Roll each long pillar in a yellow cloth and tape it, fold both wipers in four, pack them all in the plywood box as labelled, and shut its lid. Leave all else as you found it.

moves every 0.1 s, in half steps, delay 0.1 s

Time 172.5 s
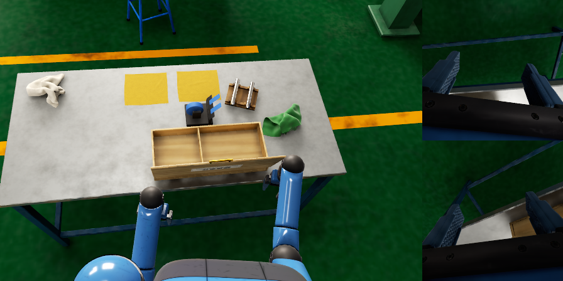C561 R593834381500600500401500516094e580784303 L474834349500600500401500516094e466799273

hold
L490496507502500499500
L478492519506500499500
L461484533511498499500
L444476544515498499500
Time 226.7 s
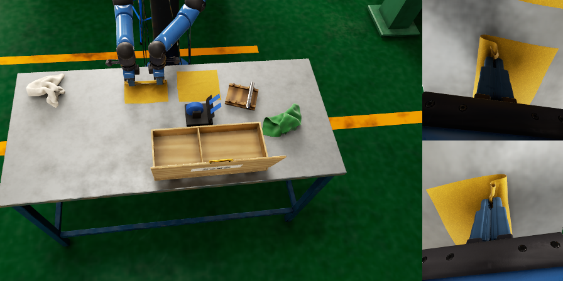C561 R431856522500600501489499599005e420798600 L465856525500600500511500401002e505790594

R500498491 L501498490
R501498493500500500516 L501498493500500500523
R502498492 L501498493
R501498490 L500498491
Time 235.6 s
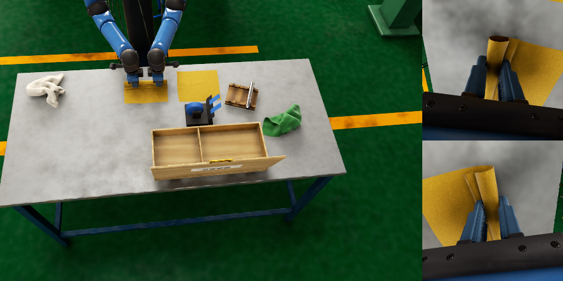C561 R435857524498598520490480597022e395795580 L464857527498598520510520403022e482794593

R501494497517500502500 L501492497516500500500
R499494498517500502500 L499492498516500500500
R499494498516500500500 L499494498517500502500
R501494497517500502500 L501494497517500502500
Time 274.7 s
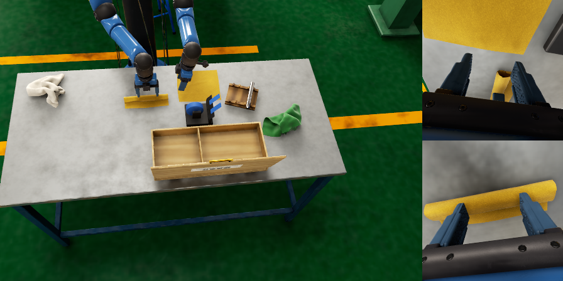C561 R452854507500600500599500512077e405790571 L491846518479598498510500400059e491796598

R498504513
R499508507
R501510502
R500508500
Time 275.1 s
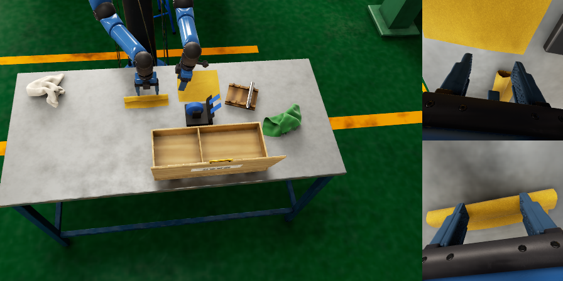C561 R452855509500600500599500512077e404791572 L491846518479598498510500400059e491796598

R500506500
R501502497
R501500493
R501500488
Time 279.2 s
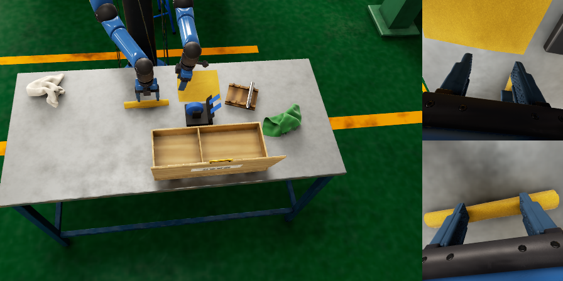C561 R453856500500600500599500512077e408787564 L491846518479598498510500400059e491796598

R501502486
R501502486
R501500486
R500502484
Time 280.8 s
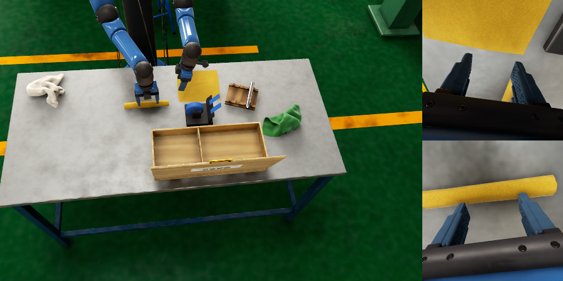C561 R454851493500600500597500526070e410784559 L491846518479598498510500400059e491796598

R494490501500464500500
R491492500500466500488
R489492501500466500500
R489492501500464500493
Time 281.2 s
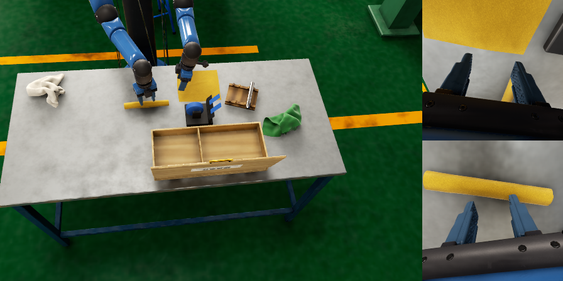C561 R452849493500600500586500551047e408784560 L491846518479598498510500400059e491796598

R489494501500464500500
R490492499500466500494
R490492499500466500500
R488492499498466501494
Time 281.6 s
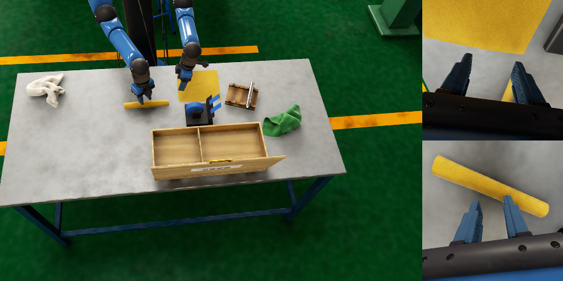C561 R450847493501600500569500572034e407785561 L491846518479598498510500400059e491796598

R488492499498464501500
R488492502501464502494
R487492500501466502500
R486492499500466500493
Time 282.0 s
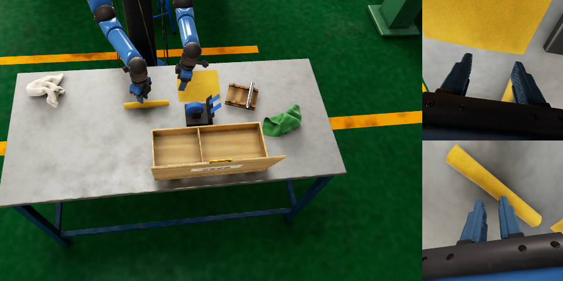C561 R447846493500600500547500588022e406786562 L491846518479598498510500400059e491796598

R484492500500464500500
R484492500500464500495
R484492500500466500500
R481494499500466500497
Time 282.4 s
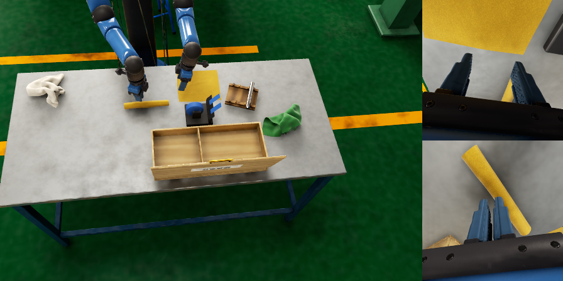C561 R444844493500600500522500598010e404787563 L491846518479598498510500400059e491796598

R481494499500466500500
R481494499500466500495
R484496500500472500500
R488498499500480500500
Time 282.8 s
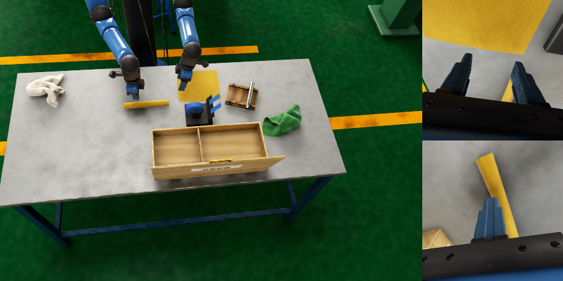C561 R440843492500600500496500600000e402788563 L491846518479598498510500400059e491796598

hold
R500498500
hold
hold
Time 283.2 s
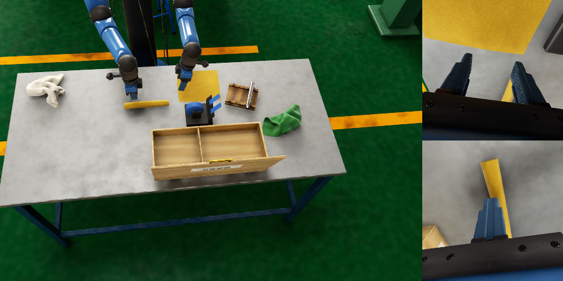C561 R439843492500600500490500599000e402788563 L491846518479598498510500400059e491796598

B500501500
B500508500
B501520500
B502533500
B502543500
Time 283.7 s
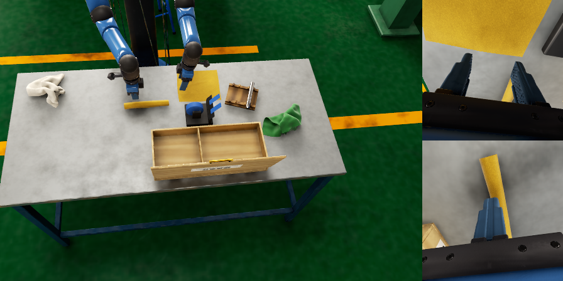C561 R443843493501600500490500599000e410788564 L495846519480598498510500400059e499796599

B502548500
B502547501
B502541501
R491500500500498500500 B502530500
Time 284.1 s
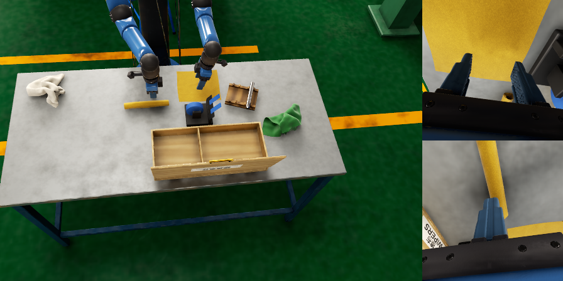C561 R466842496500600500490500599000e430788567 L518847522478598498510500401059e519796602

B501517499
hold
hold
hold
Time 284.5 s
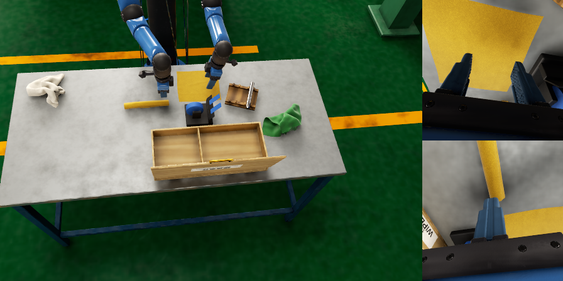C561 R471843497500600500489500599000e434788568 L524847522479598498510500400059e524796602

hold
hold
hold
hold
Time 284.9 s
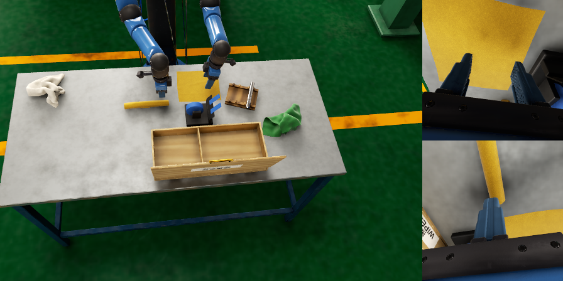C561 R471843497500600500489500599000e434788568 L523846522479598498510500400059e524796602

hold
hold
R498502501 L498502501
R500514500e500514500 L500514500e500514500
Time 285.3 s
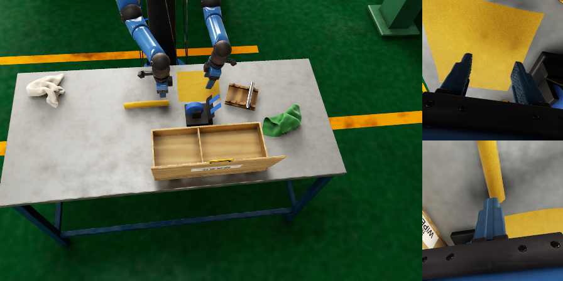C561 R471843497500600500489500599000e434788568 L523846522479598498510500400059e524796602

R503526501e500528500 L503526501e500528500
R503526501e500530500 L502526499e500530500
R500514500e500516500 L500514500e500516500
hold
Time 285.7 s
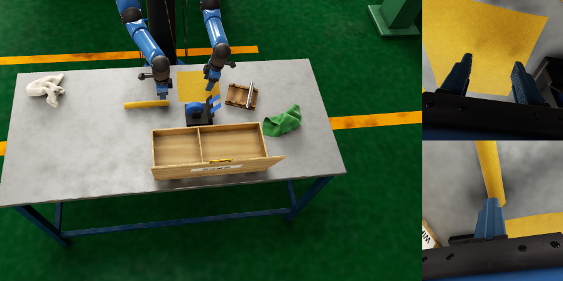C561 R471848497500600500489500599000e434793568 L523852522479598498510500400059e524801602

R498498501 L498498501
hold
hold
R497500499 L505490502503494501500
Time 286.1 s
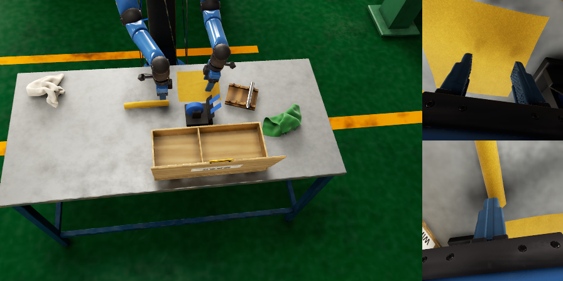C561 R471848497500600500489500599000e434793568 L523851522479598498510500400059e524801602

R489500497 L510480501504486503496
R482500496 L514468501506478503500
R478498498 L520460503510470506493
R478498498 L522458502510468506500
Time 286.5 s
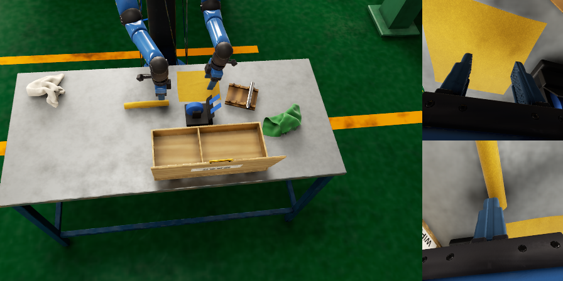C561 R468848496500600500489500599000e432793568 L526846523477597499523504403052e525800601

R478500496 L521462500510468506497
R478498496 L518466499510470506500
R478498496 L517470498510470506500
R478498496 L516474496511472508500
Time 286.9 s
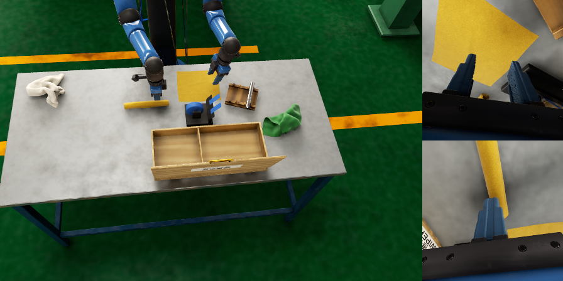C561 R463847495500600500489500599000e430794568 L530838523472596500545513412049e527799598

R479500495 L510484497507482505500
R487500498 L504494500504492503500
hold
hold
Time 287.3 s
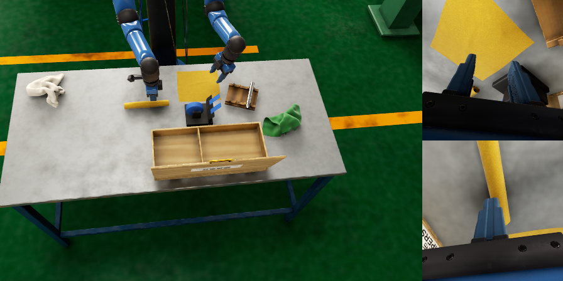C561 R460847495500600500489500599000e429794569 L532835522469595501555519418049e528799596

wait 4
R500498500
hold
hold
hold
R497500499 L503494496499494503495
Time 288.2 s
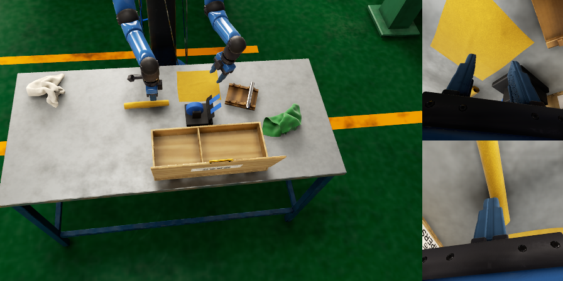C561 R460847495500600500489500599000e429794569 L532835522469595501554519418049e528799596

R492500498 L507488492501486506500
R485498497 L510482485501478511500
R480498497 L515478481501472515500
R478500496 L515478478500470516500
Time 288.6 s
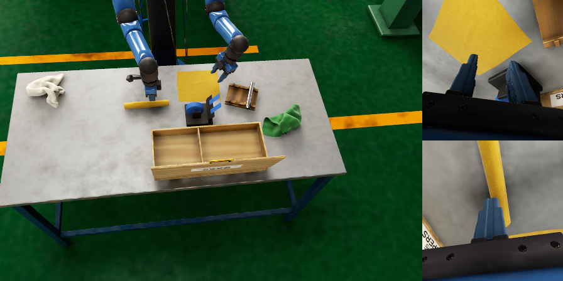C561 R458847494500600500489500599000e428795569 L534832520464593497563523426044e531798594

R478500496 L514478479500470516500
R480498497500502500500 L513478477501470515500
R480498497 L512480475502470517500
R478500496 L511484474506470515500
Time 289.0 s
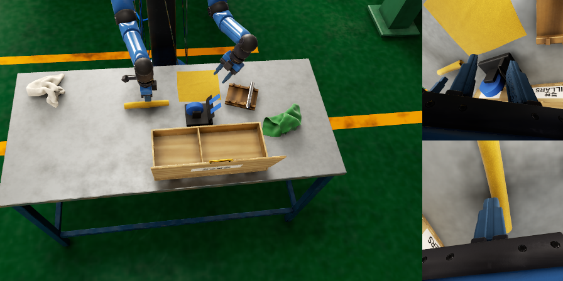C561 R453847493500600500490500599000e427795569 L537828515454588488575531442044e534797592

R478500496 L511488474509470513500
R479498495 L511486474511472512500
R480498497 L510488472513472511500
R480498497 L509488470516472512500
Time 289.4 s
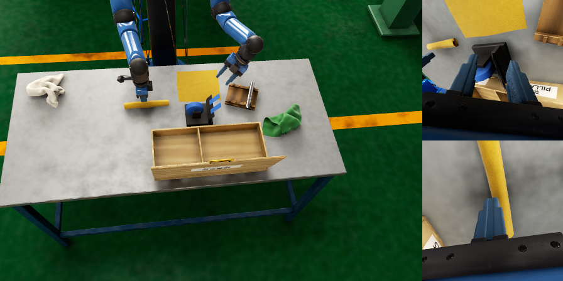C561 R448847492500600500490500599000e425795569 L539825509448584484582543463044e537794588

R478500496 L507490471516472512500
R478498496 L508490468515470510500
R480498497 L507490467515472510500
R485498497 L504494473512478509500
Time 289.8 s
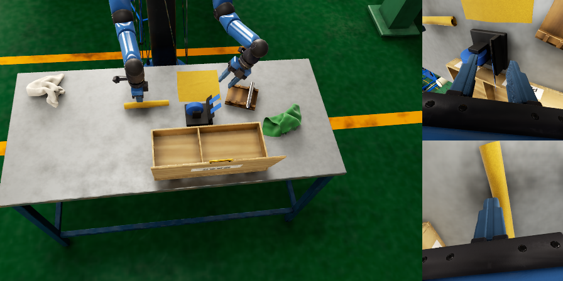C561 R444846491500600500490500599000e423795569 L541823502445581482583554487044e540791582

R487500498 L503496480508484507500
hold
hold
R500498500 L501500502500498500500
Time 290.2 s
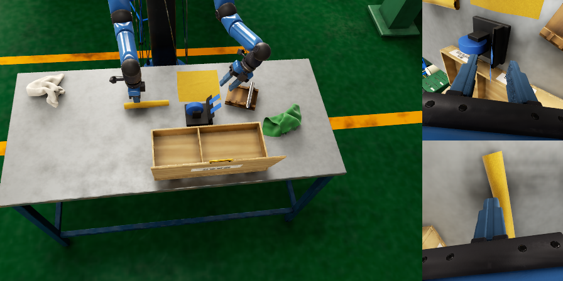C561 R442847491500600500490500599000e423795569 L542822498443580481582558498044e541789581

hold
hold
L497502495503500501496
L495506487506500503490
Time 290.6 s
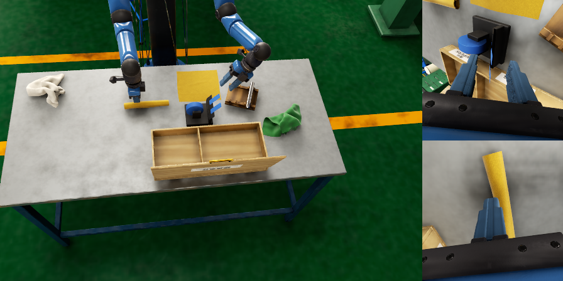C561 R442846491500600500490500599000e423795568 L542822498443580481582558499044e541789580

L491512480510500506500
L490516478513502507487
L489518479513500507500
L487518484513500507496
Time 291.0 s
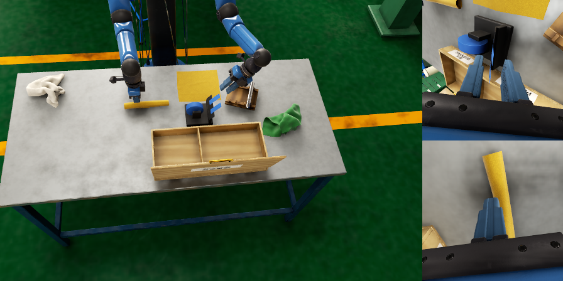C561 R442846491500600500490500599000e423795568 L540825494439579488579561503029e543784573

L485520490512500505500
L485520494509500504500
L483522498
L480522497500500500497
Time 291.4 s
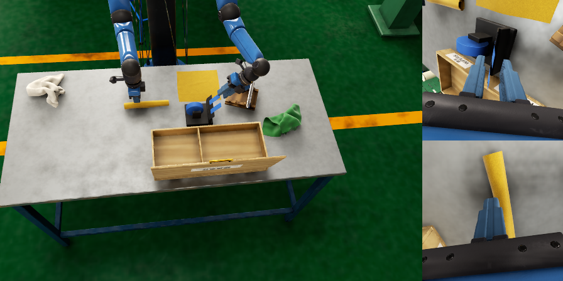C561 R442846491500600500490500599000e423795568 L537830492436577494576564508025e543781569

L484518500
L488512499
L494506501
L496502502
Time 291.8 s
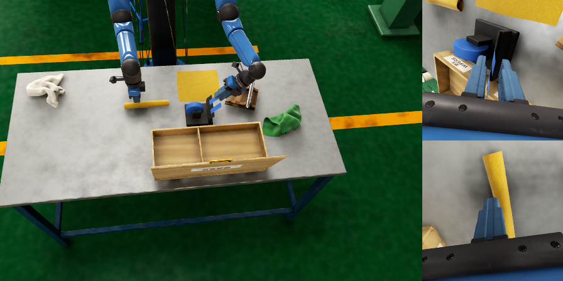C561 R441846491500600500490500599000e423795568 L533834491436577494576564508022e542782569

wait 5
L501500502
hold
hold
hold
L500498500500500500478
hold
hold
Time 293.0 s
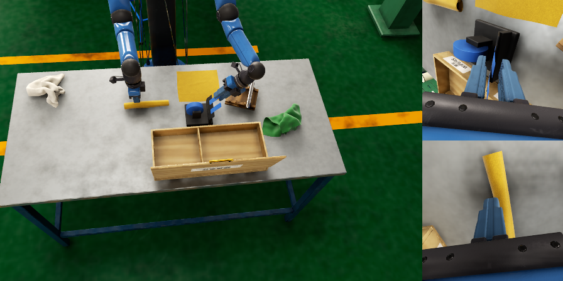C561 R442846491500600500490500599000e423795568 L533834492436577494576564508022e542782570

hold
hold
hold
hold
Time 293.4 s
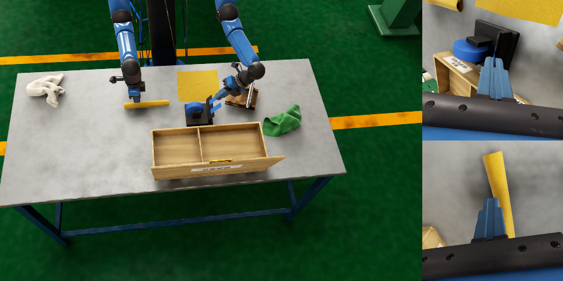C561 R442846491500600500490500599000e423795568 L533834492436577494576564508001e542782570

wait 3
L498498501501500497500
L496496500501500493500
L493494499501500488500
L491494500500500487500
